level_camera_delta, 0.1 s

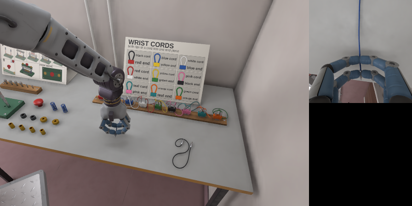R -135 572 457, 0 100 -6, 100 0 1, 0, tips 18 -7 130, 18 5 130, -18 9 130, -18 -9 130. Camera 622, 2 67 74, 100 -3 0

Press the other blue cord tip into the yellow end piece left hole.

R500483500500500500500t500512492i500483488m500482488r500518488
